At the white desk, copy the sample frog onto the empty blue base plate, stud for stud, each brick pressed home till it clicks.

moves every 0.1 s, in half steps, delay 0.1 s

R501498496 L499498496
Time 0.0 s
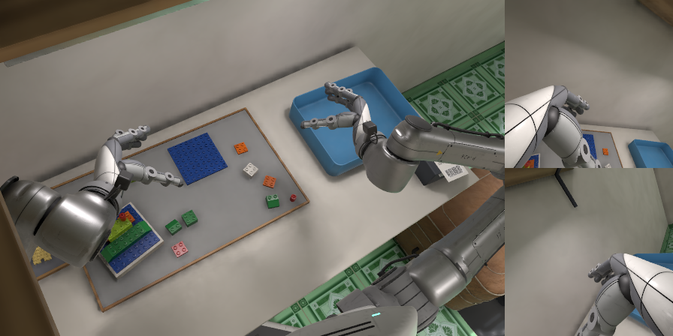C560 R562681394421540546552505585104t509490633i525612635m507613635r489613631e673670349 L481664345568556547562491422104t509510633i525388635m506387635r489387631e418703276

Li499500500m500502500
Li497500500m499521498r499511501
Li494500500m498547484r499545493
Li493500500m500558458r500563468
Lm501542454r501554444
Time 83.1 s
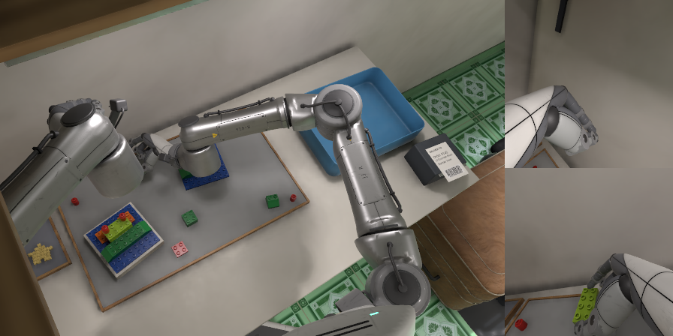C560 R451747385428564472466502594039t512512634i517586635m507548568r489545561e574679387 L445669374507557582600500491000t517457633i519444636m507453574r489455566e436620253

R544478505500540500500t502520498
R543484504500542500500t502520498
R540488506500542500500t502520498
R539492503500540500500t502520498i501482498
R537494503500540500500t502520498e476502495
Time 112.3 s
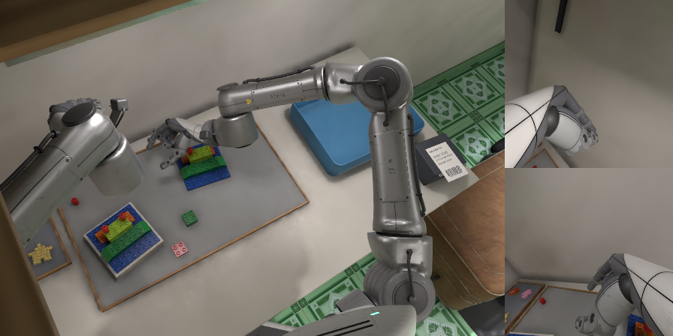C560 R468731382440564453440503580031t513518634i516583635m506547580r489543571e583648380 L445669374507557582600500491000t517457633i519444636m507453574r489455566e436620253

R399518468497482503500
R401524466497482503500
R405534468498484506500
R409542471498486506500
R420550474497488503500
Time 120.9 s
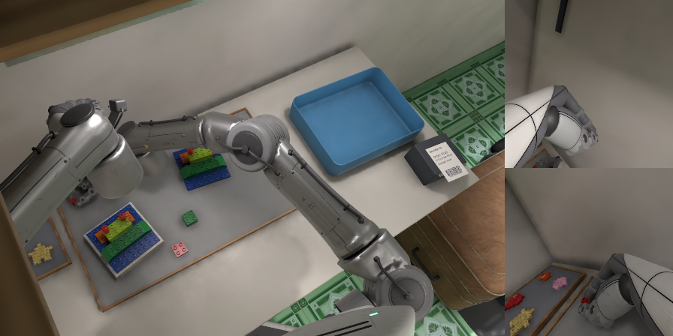C560 R419756361452559435421501561002t516537634i517563635m507548569r489545561e529673361 L445669373507557582600500491000t517457633i519444636m507453574r489455566e436620253

R512446503500504500500t501519493
R529428509500510500500t501519493
R549420519499516502500t501519493
R569424529499522502500t501519493
R583434537498526499500t501519493
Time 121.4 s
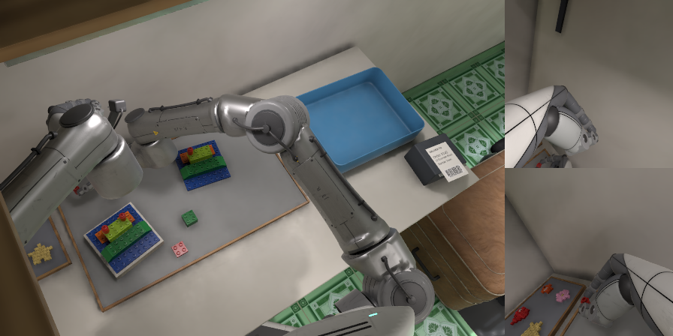C560 R426740364445559440427501568002t516537634i517563635m507548568r489547560e536660364 L444669373508557582600500491000t517457633i519444636m507453574r489455566e436620253

R591448539498528499500t501519493
R597462539498528499500t501519493e654562592
R602472543498530499500t501519493e649578576
R604478543499532502500t501519493e630558547
R602484543501534502500t501519493
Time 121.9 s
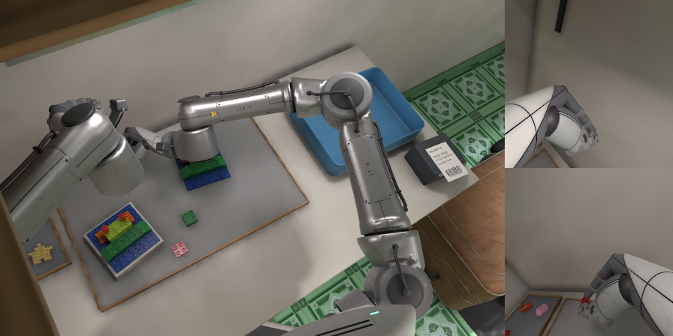C560 R449728376432559457448502585002t516537634i517563635m507548568r489547560e573666385 L445669374507557582600500491000t517457633i519444636m507453574r489455566e436620253

R600494542500534500500t501519493
R600500544500534500500t501519493
R600508544500532500500t501519493
R600514544500532500500t501519493e575516499
R598522544498532499500t501519493e572512496
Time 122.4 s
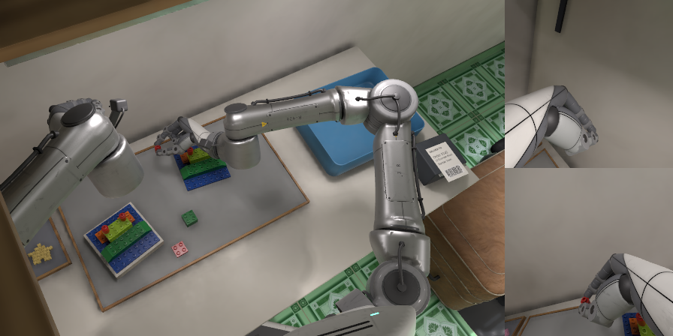C560 R475727388421558479475501597002t516537634i517563635m507548568r489547560e600674389 L445669374507557582600500491000t517457633i519444636m507453574r489455566e436621253

R596530543498530499500t501519493e571516494
R590538541500528500500t501519493e561524493
R579546536500524500500t501519493e550528494
R563546527500518500500t501519493e539530495
R544542519500512500500t501519493e524524497
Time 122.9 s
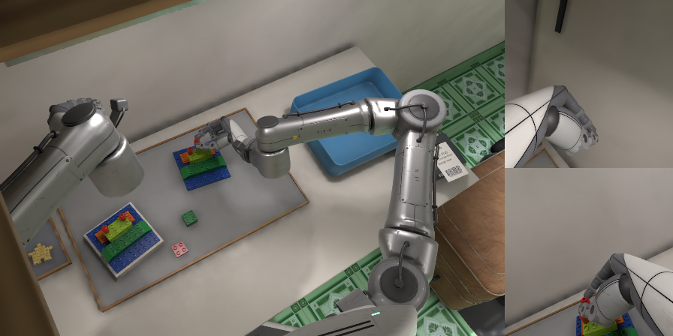C560 R498736399418558498499501600002t516537634i517563635m507548568r489547560e618679387 L445669374507557582600500491000t517457633i519444636m507453574r489455566e436620253

R524530509500508500500t501519493
R510512503t501519493
Rt501519493i503481492
Rt501519493
Rt501519493
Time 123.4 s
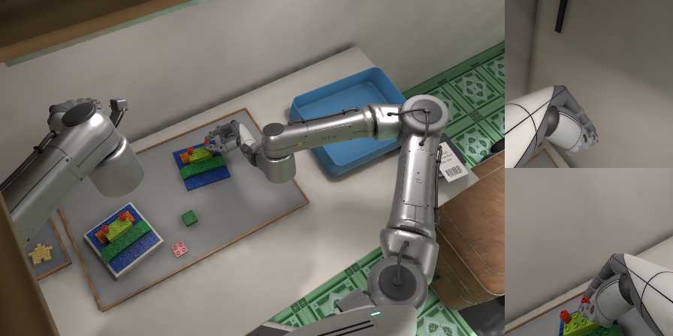C560 R502742402418558502504502600002t516537634i517563635m507548568r489547560e622682387 L445669374507557582600500491000t517457633i519444636m507453574r489455566e436620253

Rt501519494
Rt501519494
R497500497t501519493
Rt501520493i503482493
Rt501520493
Rt501520493
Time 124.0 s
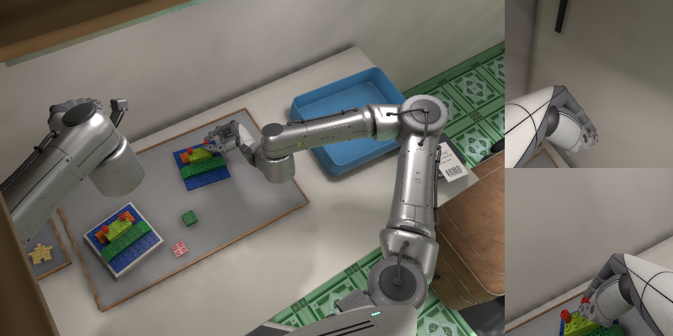C560 R502742402418558502504502600002t516537634i517563635m507548568r489547560e621682387 L445669374507557582600500491000t517457633i519444636m507453574r489455566e436620253

Rt501520493
R501498498t501520493
R502502499t501520493
R504506499502500499500t501520493
R504508499t501520493
R502506499t501520493
Rt501520493
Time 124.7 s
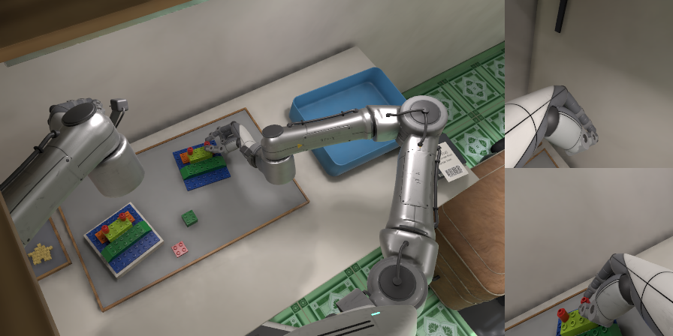C560 R503743402419558503504501600002t516537634i517563635m507548568r489547560e622683387 L445669374507557582600500491000t517457633i519444636m507453574r489455566e436620253

R502500501t501520493
Rt501520493
R498500499t501520493
Rt501520493
R497498497t501520493
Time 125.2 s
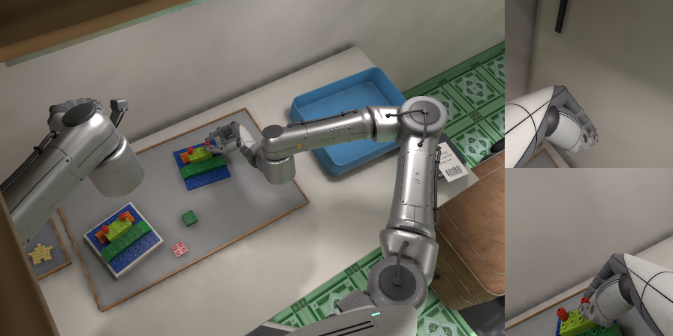C560 R503744402419558503504501600002t516537634i517563635m507548568r489547560e622683387 L445669374507557582600500491000t517457633i519444636m507453574r489455566e436620253

R497498495t501520493
R500500494t501520493
R502500494t501520493
R503500497t501520493
Rt501520493
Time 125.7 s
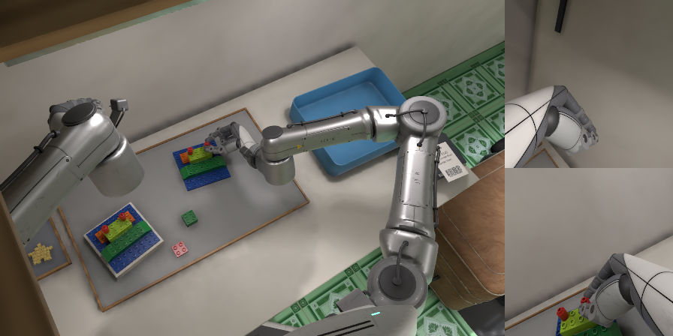C560 R503744402419558503504500600002t516537634i517563635m507548568r489547560e621684387 L445669374507557582600500491000t517457633i519444636m507453574r489455566e436620253

R500502500t501520493
Rt501520493
R500504500t501520493
Rt501520493
Rt501519493
